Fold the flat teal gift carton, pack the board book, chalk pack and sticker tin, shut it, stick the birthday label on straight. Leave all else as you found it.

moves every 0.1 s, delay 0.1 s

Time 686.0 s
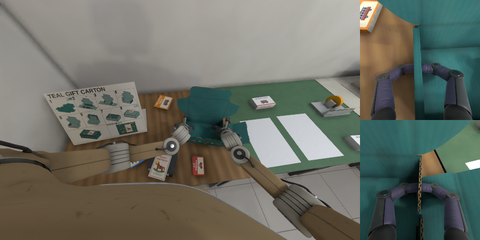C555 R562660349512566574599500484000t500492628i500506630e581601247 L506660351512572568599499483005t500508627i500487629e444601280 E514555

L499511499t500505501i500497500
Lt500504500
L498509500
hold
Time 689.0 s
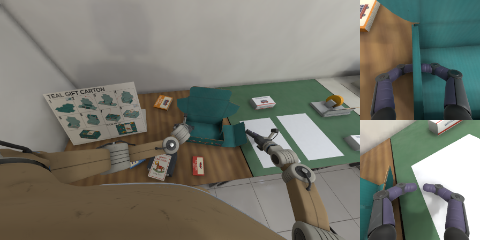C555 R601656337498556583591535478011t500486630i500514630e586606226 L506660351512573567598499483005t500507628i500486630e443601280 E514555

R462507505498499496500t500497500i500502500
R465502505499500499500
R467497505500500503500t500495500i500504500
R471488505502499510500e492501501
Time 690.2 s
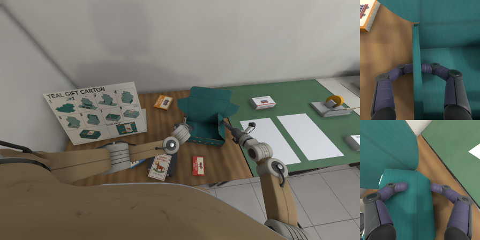C555 R564644342477548585577563485049t500464632i500530633e569608227 L506660351513573567598499483004t500507628i500486630e443601280 E514555

R480507503494489484500t500495502i500501499
R488512503492492478500t500501499
R493515503492497476500t500509496i500496495e501498509
R498513502493500479500t500509498i500498500
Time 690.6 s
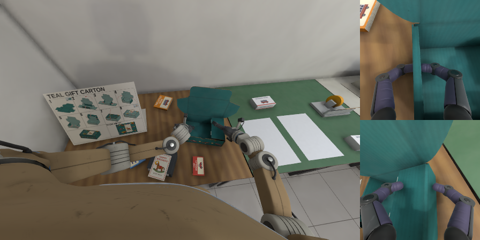C555 R557649344480560577590542491057t500459633i500533633e568607231 L506660351513573567598499483004t500507628i500486630e443601280 E514555

R501512500495501482500t500509499i500496501
R503509498496502485500i500497501
R503506498497502487500
R502504499498501492500
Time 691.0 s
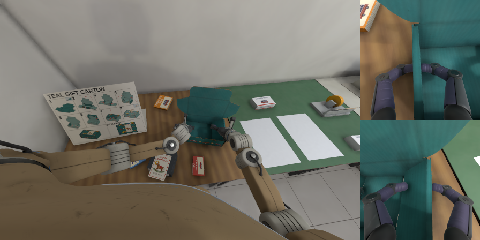C555 R558653344497568573598517488045t500468631i500529633e569607234 L506660351513573567598499483004t500507628i500486630e444601280 E514555

R501502499t500502499i500499499
Rt500502499i500499499
Rt500506498i500496497
Ri500496497
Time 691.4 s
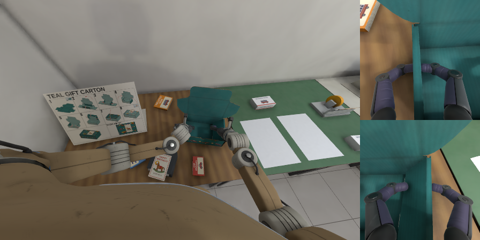C555 R558655343501569572598513487043t500468631i500528632e568606235 L506660351513573567598499483004t500507628i500486630e444601280 E514555

hold
R500499499t500506498i500494498 L500499499500500500500
hold
Rt500506499i500493498
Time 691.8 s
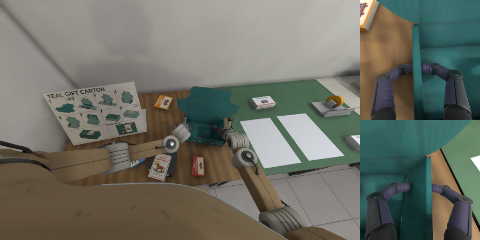C555 R558655343501569572598513487036t500473629i500526630e568606234 L506660350513575565598499483004t500507629i500486630e443601279 E514555

Rt500505499i500492498
Rt500505499i500492497
Rt500505498i500491497
hold
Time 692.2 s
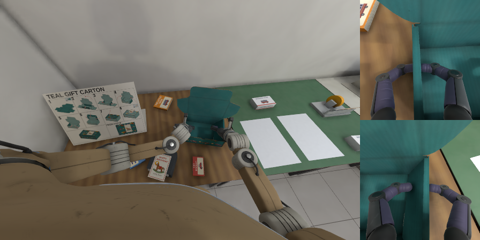C555 R558655343501569572598513487030t500477629i500523630e568607234 L506660350513574566598499483004t500507629i500486630e443601279 E514555

R499500498500500496500t500504499i500491497 L498503499504500500500
R500503497499501491500t500504499i500490497 L496506499506500500500
R500504497499501489500t500505498i500488495 L495506499505500501500
R501505498498501488500t500507498i500487495 L495507499
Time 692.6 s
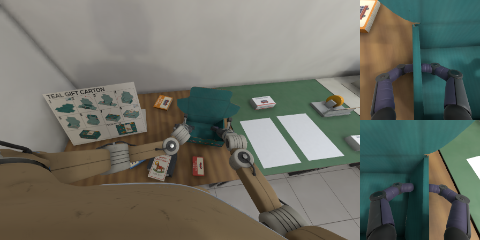C555 R559655343507569572599505486024t500480628i500520629e568606235 L506660351513572568598499482004t500507629i500486630e443601279 E514555

R501504498498501491500t500507498i500487495 L495507499505500500500
R501503497t500507498i500488496
R503504497500501500500t500508498i500487495
R504505497500501503500t500509497i500486494
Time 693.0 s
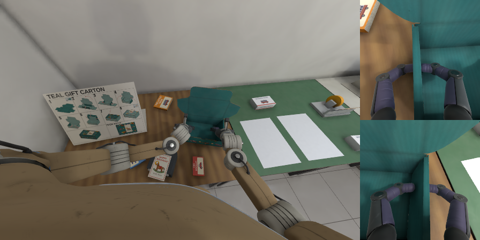C555 R560656343513569571599496485019t500482628i500517629e568606237 L506661351513573567598499482004t500507629i500487630e443601279 E514555

R504506497500500503500i500485492
R503508498t500510496
R503509498499501500500
R503510497t500511495i500484492
